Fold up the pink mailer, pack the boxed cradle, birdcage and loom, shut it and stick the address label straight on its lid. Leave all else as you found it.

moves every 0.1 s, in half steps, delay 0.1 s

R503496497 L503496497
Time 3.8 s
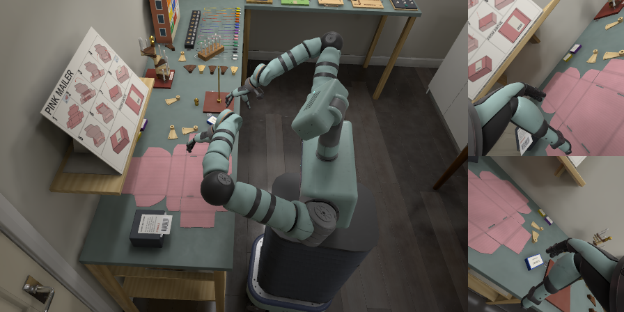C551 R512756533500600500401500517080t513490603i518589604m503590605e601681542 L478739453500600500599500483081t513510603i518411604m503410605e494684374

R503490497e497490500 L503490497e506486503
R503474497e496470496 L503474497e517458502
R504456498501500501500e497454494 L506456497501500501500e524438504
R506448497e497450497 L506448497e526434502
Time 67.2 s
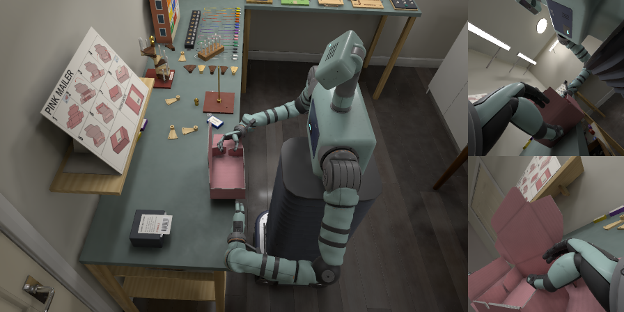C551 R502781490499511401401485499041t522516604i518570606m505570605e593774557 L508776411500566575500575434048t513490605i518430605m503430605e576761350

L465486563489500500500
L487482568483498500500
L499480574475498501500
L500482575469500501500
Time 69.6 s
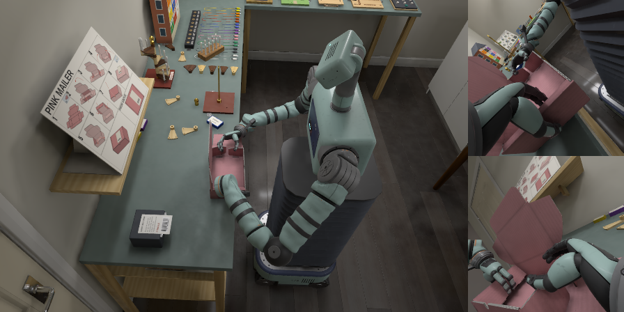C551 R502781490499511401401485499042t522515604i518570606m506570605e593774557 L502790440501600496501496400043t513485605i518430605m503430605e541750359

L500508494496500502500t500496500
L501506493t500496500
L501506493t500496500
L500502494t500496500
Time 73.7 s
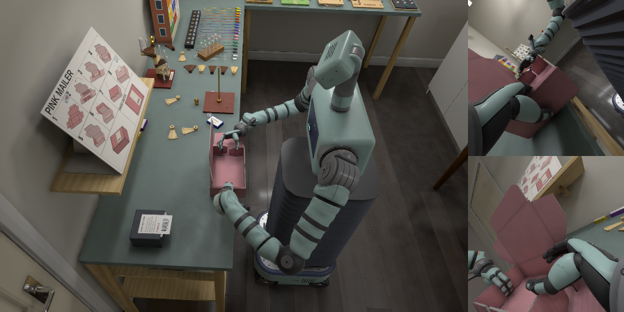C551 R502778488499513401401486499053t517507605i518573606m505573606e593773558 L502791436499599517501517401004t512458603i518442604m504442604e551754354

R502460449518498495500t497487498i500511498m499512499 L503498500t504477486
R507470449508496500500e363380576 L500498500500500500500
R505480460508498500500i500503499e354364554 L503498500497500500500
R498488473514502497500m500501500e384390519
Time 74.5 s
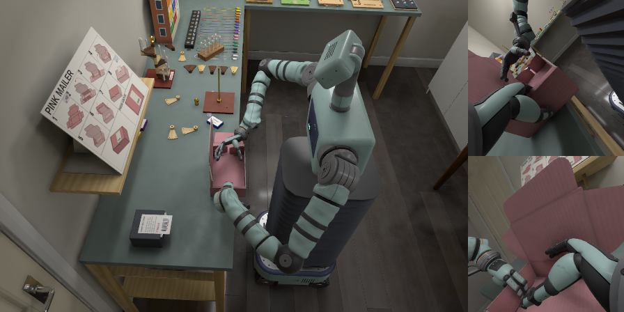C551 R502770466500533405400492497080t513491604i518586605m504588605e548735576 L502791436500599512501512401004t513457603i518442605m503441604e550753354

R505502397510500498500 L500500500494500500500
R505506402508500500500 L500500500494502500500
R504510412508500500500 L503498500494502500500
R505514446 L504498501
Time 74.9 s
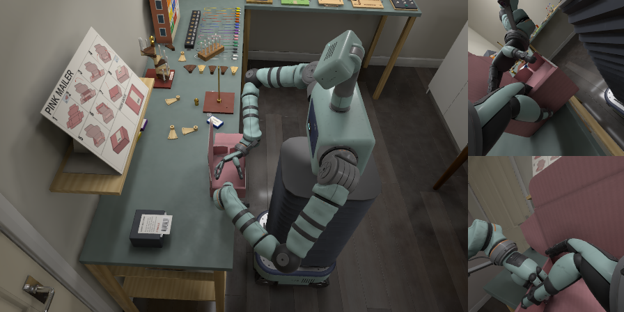C551 R502772444501539408400492496080t513491604i518586605m504588605e531736557 L502792436500600508501508400004t513458603i518442605m504441604e548752355

R504516482
R503510500
Lm500511495
hold
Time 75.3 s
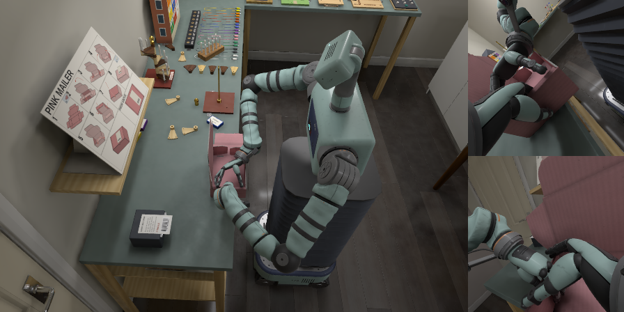C551 R503775439501540409400493496080t513491604i518586605m504588605e528738550 L502792436500600507501507400004t513458603i518442605m504441604e548752355

hold
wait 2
L504496501
R504496504 L506494503
hold
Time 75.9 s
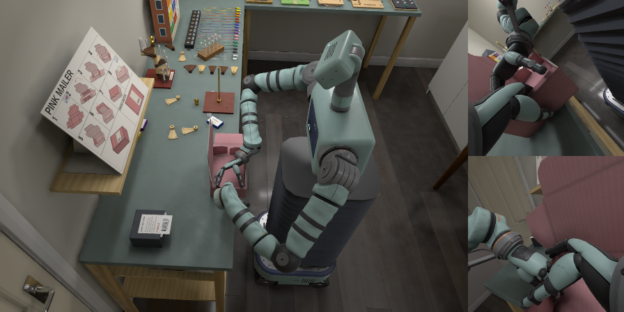C551 R502775439501540409400493496080t513491604i518586605m504588605e528738550 L502792436500600507501507400004t513458603i518442605m504441603e548752355

hold
hold
R501504501 Lt503484492i499509498m500509496
R502510504 Lt502488494i500506498m500507496
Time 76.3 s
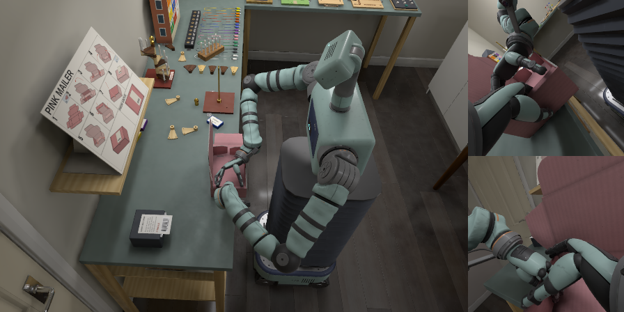C551 R503776440501540409400493496080t513491604i518586605m504588605e528738550 L503792436500600507501507400004t513458603i518442605m504441603e548752355

R502512507 Lt502490495i500505499m500506497
R502516510 L503496500t501491496i500504499m500505498
R502518510t497500500 Lt501492497i500503500m500504499
R503518508t494500500m495500500 Lt501493497
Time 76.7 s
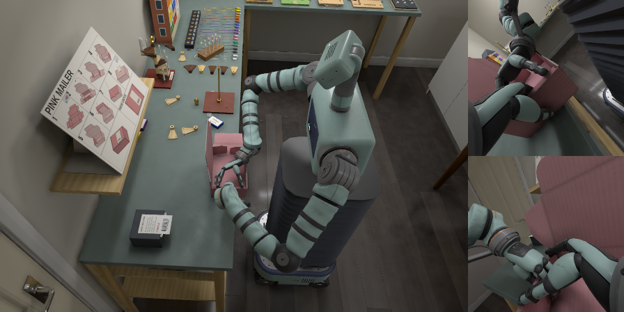C551 R503778441501540408400492496080t520492604i518586605m509588605e530741551 L503792436500600507501507400006t513458603i518440605m504440603e548752355

R502516507t491499499 Lt501492497
Rt488498499m491498500 Lt501492498
Rm490498500 Lt501493498
Rt486498498m489497500
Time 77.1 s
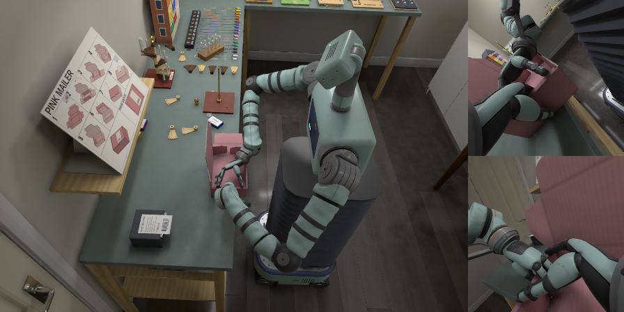C551 R503779441501539408401491495080t521493604i519586605m510589605e531741551 L503792436500600507501507400006t513458604i518440605m504440604e548752355

Rt484498498 Lt502491497i500506499m500507499
Rt483498498m488496501
R500510506t484497498i499502499m487497501
R500502506t483496497 Li500505499
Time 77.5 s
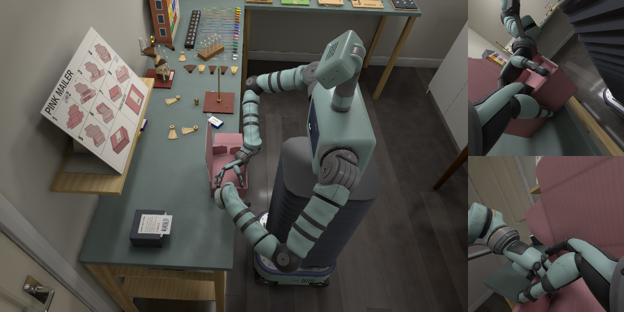C551 R503778441501539408401491495080t520492604i518586605m509589605e531741551 L503792436500600507501507400005t513458604i518440605m504440605e548752355

R499490507t483496496m487496500
R499472516t483496496m488496500
R501458528t490499498i500504499m490497500
R503464558496500499500t505501502m500501500
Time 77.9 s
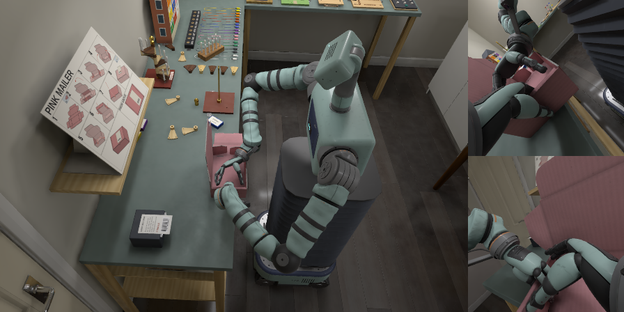C551 R502774443501540408400492496080t503488601i517584606m497586605e529738552 L503792436500600507500507400005t513458604i518440605m504440605e548752355

R505480588492500500500t509502503m505502500
R505488602490500502500t509502502m506503500
R504492606490500499500t505501501m505502500
R502496605490500499500
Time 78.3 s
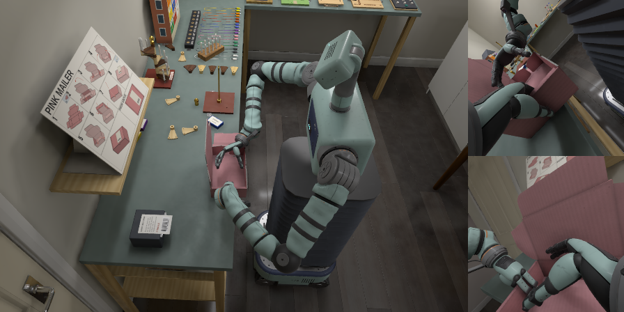C551 R503770462500535406400492496080t511490603i518588605m501588605e538734568 L503792436500600507500507400005t513458604i518440605m504441605e548752354

R501498600490500499500e603516569
R500500589491500497500t501500500m501500500e601526550
R500502575493500496500e601542530
R500504569494502494500e625584503
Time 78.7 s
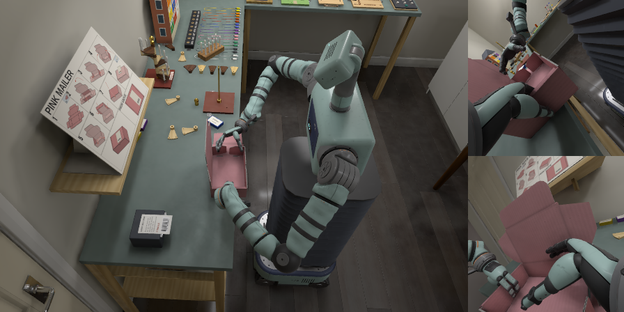C551 R503770485502528404400494497080t512490603i518588605m503589605e565738585 L503792436500600507500507400005t513458604i518440605m504441605e548752354

R497506581496504493500e642606476
R498512595496504493500
R500532581494502494500
R498554554494502497500
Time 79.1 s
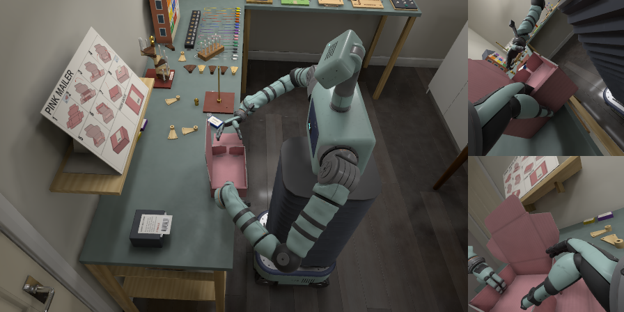C551 R502773502501526404400499498080t513490603i518588605m503589605e586752581 L503791436500600507500507400005t513458604i518440605m504441605e548751355

R496560513
R497554477
R499534455
R502512441
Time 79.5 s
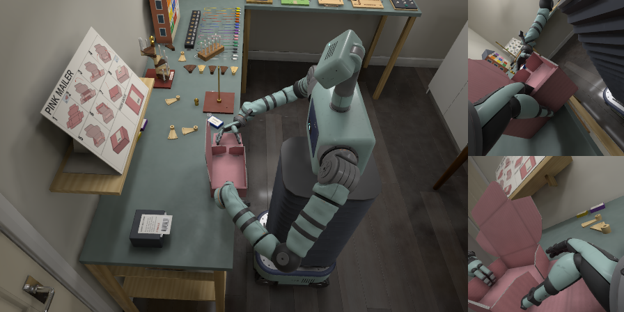C551 R501786501501524403400500499080t513490603i518588605m503589605e591764571 L503792436500600507500507400005t513458604i518440605m504441605e548752355

R500504436
R500504436
R500504436
R502502438
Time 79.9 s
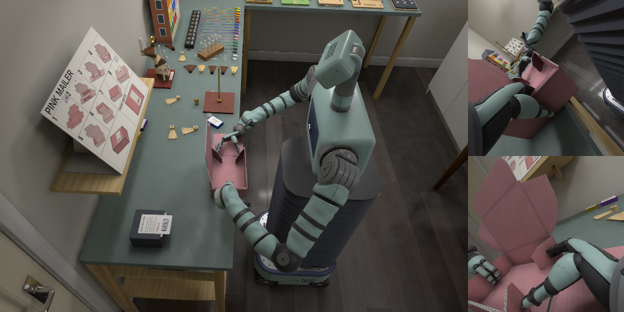C551 R501788487501524403400500499080t513490603i518588605m503589605e585766567 L503792436500600507501507400005t513459604i518441605m504442605e548751355

R502502452
R501500467e473498499
R502498483e482496502
R501498496e493498502
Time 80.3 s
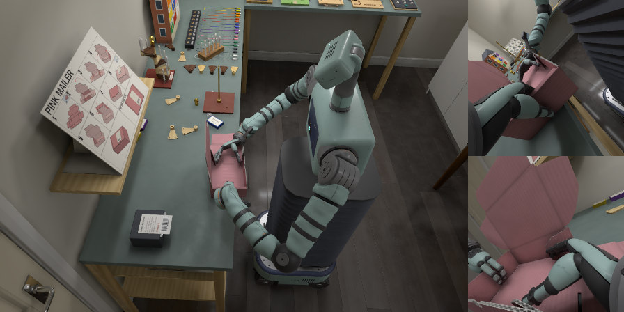C551 R501788479501524403400500499080t513490603i518588605m503589605e581766567 L503792436500600507501507400005t513459604i518441605m504442605e548752355

Re499500499
hold
R501496501 Lt500492497i499503499m500504498
R503496508 Lt500497499i500501500m500501500
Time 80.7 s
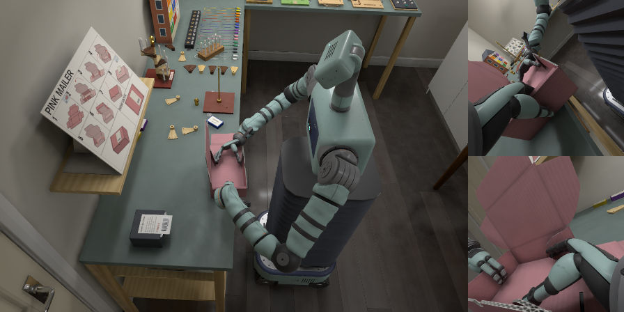C551 R501788479501524403400500499080t513490603i518588605m504588605e580766567 L503792436500600507501507400005t513459604i518441605m504442605e548752355

R503494520 Lt500501500i500499500m500499500
R504492540 Lt500502500m500499500
R503490558 Lt500502500i500498500m500498500
R504488573 Lt500503500i500498500m500498500
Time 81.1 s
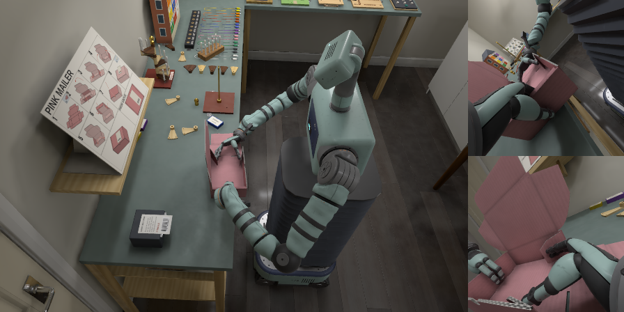C551 R501787488501525403400500499080t513491604i518588605m504588605e585765568 L503792436500600507501507400010t513461605i518439605m504439605e548752355

R506486583t500500499 Lt500507500i500495500m500494500
R512486583504496504500 Lt500514500i500494500m500494500
R520486577513494510500t500499500 L500494500t500516500i500497500m500496500
R528490560520490514500 L501478499i500501500m499500500
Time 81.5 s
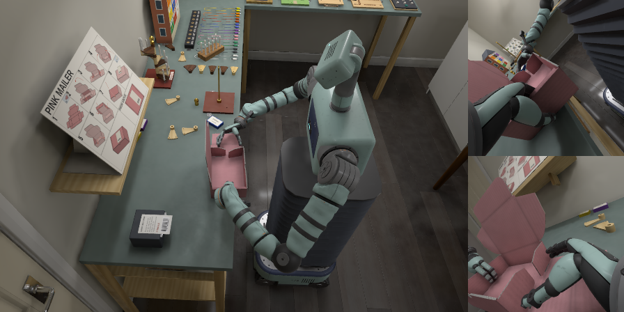C551 R503785504502528404400498497080t513491603i518588605m504588605e592763572 L503792436500600507501507400023t513469605i518434605m504434605e548752355

R535492542524486518500 L503460500t499507500i499503500m500503500
R539492532526484519500t500501500 L503448500i499504500m500504500e486480495
R539492529526484519500 L503444500499498499500i500505500m500504500
R539492529526484519500 L502442504499494499500i500505500m500504500
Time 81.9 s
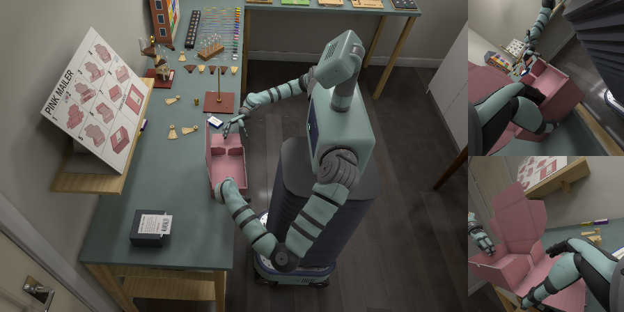C551 R512784515507548413403485484080t513491603i518588605m504588605e600755579 L503781436500600506501506400029t513479605i518438606m504437605e545747353

R540492527526484519500 L502446510500488500500i500505500m500505500
R540494527527486521500 L503468520500478500500i500503500
R539494529527486521500 L503490528499468499500
R539496526527484518500 L503500531496464499500
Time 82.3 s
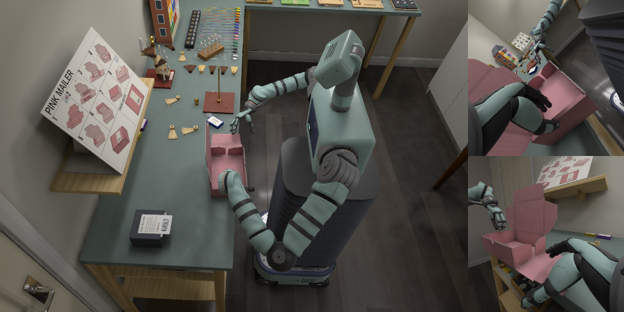C551 R519784521507565424407476471080t513491603i518588605m504588605e605751581 L503774439500600506514506401025t513479605i518442606m504442605e542744352

R539500523527484518500 L503504531496464499500
R537506522526484519500e527474509 L503504531499464499500e493526527
R536512518526484519500e527480507 L503502531499464499500e495528531
R536518512527486518500 L503502531497462500500
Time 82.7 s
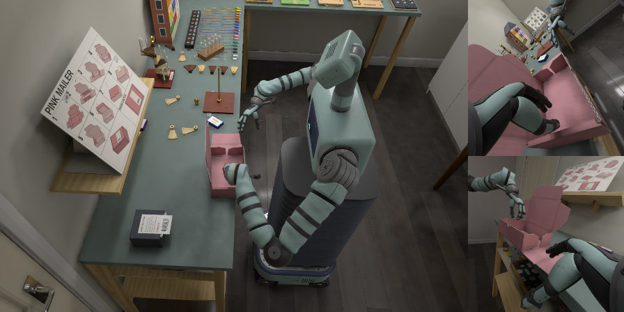C551 R528786527504581442417470452080t513491603i518588605m504588605e613744584 L503776447500600503544502410024t513479605i518442605m504442605e540748359

R536524509527486518500 L503504531497462500500
R534528508526484519500 L503510531497464500500
R535532506527484521500 L504520534497466500500
R534534505529486519500 L503544531499476499500
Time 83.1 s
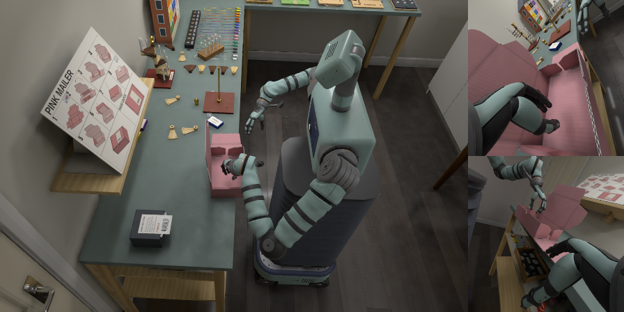C551 R536794530496592460428470437080t513491603i518588605m504588605e620743582 L504779455500600500567500426024t512479605i518442605m504442605e538754368

R534532505527486518500 L503566525499488499500
R530528504523486517500 L503566517
R526524502520488514500 L503552508
R518516501516492510500 L503534503
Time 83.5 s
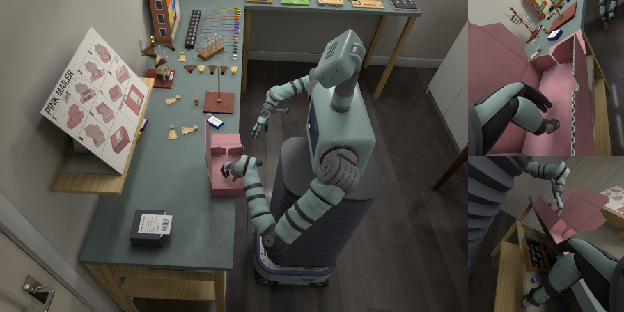C551 R541800532488596475438474426080t513491603i518588605m504588605e625744579 L504792459501600499571499430024t512479605i518442605m504442605e541760373

R513508501509496505500 L501520499
L501518496
Li500499500
L500518497t501500500
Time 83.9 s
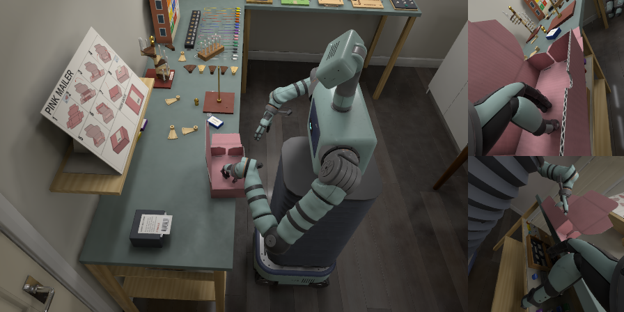C551 R544802532485597481441476423080t513491603i518588605m504588605e628744578 L504793459500600500571500430024t512479604i517443605m504442605e542761373

hold
L500516497500500500500
Lt501498500
R497498497 Lt501493499i500503500m500501500
R496498496 Lt502489498i500506499m500503499
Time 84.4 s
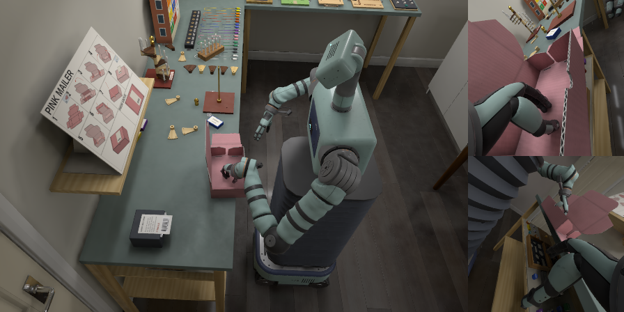C551 R544802532485597481441476423080t513491603i518588605m504588605e628744578 L504793460500600500571500430024t512479604i517443605m504443605e542761374

Lt502488497
hold
L501516496t501493499m500501500
Lt499509502i501497501m500497501
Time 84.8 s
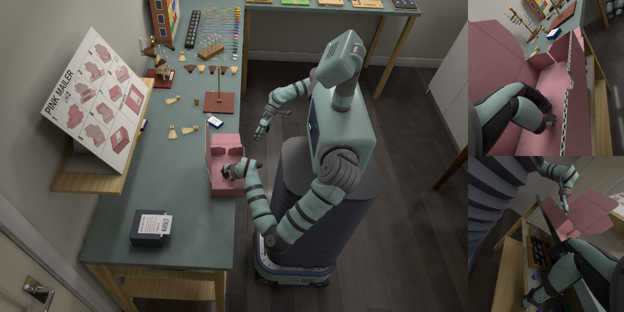C551 R543803532486597480441476423080t513491603i518588605m504588605e628744578 L503794460500600501571501430011t514469602i517446604m504446604e543762374

R500496497501500501500t504501501i500502499 Lt499510503i501495502m500496502
Rt528520501i501510495m500507499 Lt499511502i501494502m500495502
Rt547546491i503522487m500519496 Lt499511502i501494502
Rt545568474i504529480m500531488 Lt499511502i501494502m500496502
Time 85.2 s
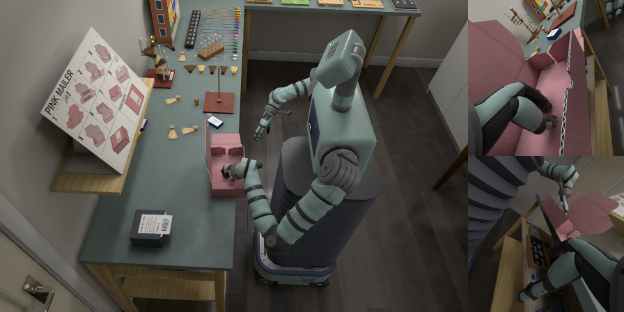C551 R543802532485597481441476423080t528499605i518591603m504592605e628744578 L504794460499600501571501430016t513473603i517445604m504444604e543762373

Rt515576461i504525480m500528486 Lt499511502m499496502
Rt490558466m500521485 Lt499511502i501494502
Ri502507492m500510491 Lt499511502m499495502
Rt486513493i501505495m500506494 Lt499511502i501493502
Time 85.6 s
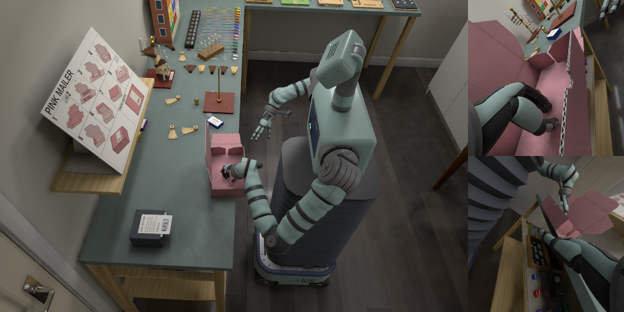C551 R543802532485597481441476423027t554582565i522617586m503626588e628744578 L504793460499600501571501430021t513477604i518444605m503443605e543762373

Rt493505498 Lt499511502
L501508496i501493502
Ri500502497 L501494496t499510502
R500498500t499501499i500501499 L503484508499506499500i501493501
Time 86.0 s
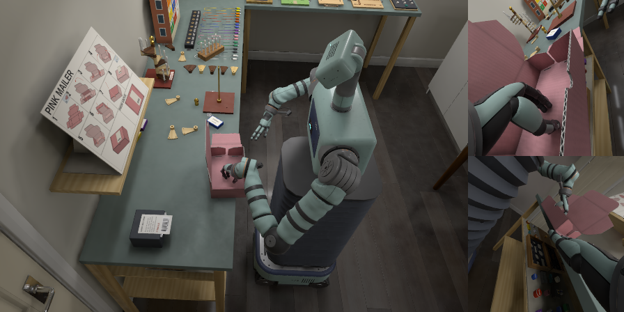C551 R543802532485597481441476423025t548587563i523621582m503629586e628744578 L504793459500600500571500430029t512483605i518442606m503441606e543761373

R503498500i500499500 L508476527500518500500t500499500i500498500m501500500
R506496500i500499501 L515476539500528500500t501493499i499503499m501502499
R507496498 L519484549500534500500t501492499i499505499m500503499
L521490553500536500500
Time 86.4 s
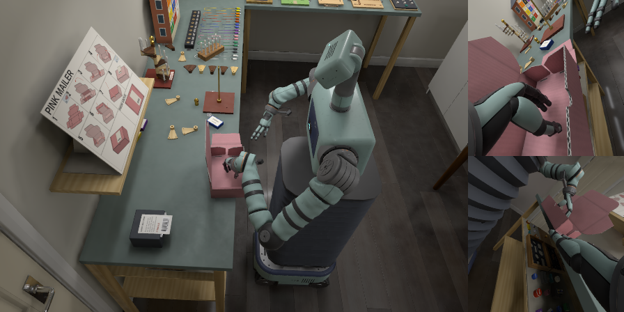C551 R544802532485597481441476423024t547587562i522620582m503629586e629744578 L506789468500600499557499418029t513482605i518440606m504441606e537759378

R506498497 L520492555500536500500t500497499
R507498498 L519494549501534499500
L523494542501530499500
R504496498 L525494529501520501500
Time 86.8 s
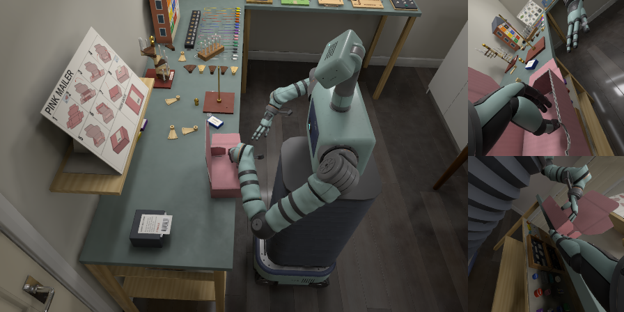C551 R544802532485597481441476423024t547587562i522620582m503629586e629744577 L510789478500600499536499407025t513479604i518442606m503442606e532757384

R506496497 L524496512501508501500
R506496497 L523496502
R504498498 L518496498
L513498498
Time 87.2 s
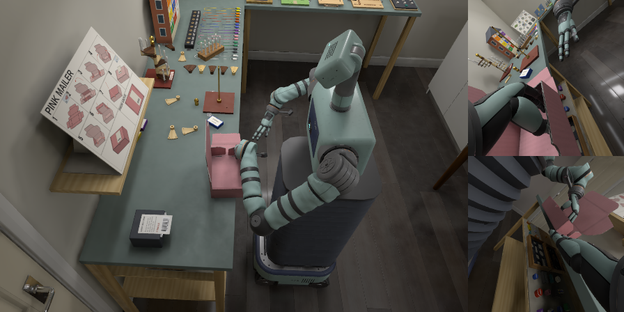C551 R545802532485597481441476423024t547587562i522620582m503629586e630743577 L515788481500600499530500405025t513479604i518442606m503442606e531757387

L507498498
hold
hold
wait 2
R504496496 L501498496
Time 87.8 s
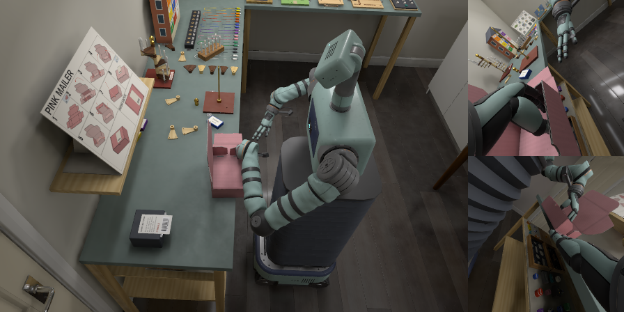C551 R545802532485597481441476423024t547587562i522620582m503629586e630743577 L516788481500600500530500405025t513479604i518442606m503442606e532757387

R506496497
L501498496
hold
hold
